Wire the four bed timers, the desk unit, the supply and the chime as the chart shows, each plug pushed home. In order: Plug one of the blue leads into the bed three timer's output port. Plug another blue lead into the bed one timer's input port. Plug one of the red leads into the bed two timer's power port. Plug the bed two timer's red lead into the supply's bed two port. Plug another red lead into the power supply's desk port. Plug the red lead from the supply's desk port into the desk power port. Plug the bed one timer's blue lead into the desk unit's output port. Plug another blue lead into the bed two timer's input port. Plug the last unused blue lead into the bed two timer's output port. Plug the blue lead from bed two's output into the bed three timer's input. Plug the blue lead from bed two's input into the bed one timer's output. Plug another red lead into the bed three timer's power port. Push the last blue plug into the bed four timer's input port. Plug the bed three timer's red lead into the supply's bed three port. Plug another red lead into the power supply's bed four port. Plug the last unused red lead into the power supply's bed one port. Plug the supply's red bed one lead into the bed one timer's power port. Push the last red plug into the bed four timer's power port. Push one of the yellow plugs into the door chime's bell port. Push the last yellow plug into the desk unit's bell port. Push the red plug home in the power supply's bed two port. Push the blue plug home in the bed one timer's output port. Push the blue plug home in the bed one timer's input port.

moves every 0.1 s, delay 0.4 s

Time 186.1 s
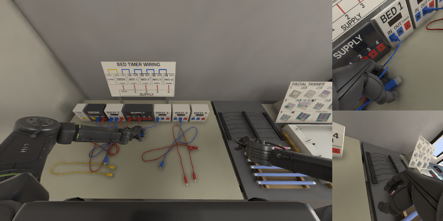C550 R592641309491599510571500570027t513519604i517559605m503559605r489559602l477562591e626556244 L456671340514599498486500401027t513481605i518441605m503441605r489441602l477439592e397576293 E500550

L499495499
L500489500
L500480502
L499473502
L499469500
L497469496
L497475490
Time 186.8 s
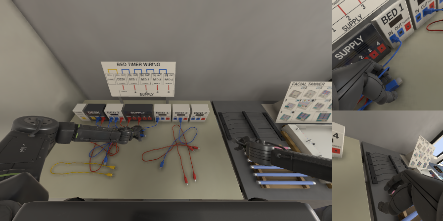C550 R592641309491599510571500570027t513519604i517559605m503559605r489559602l477562591e626556244 L456669340514599498486500401028t513481605i518441605m503441605r489441602l477439592e397576293 E500550

L497483484e490488494
L497493482
L497499483
L498502488
L499502492
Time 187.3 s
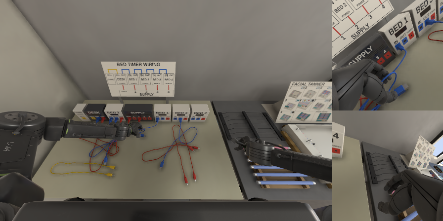C550 R592641309490599510571500570027t513519604i517559605m503559605r489559602l477562591e626556244 L455659339514599498486500401028t513481605i518441605m503440605r489441602l477439592e393569292 E500550

hold
hold
hold
L506500500
L513500500
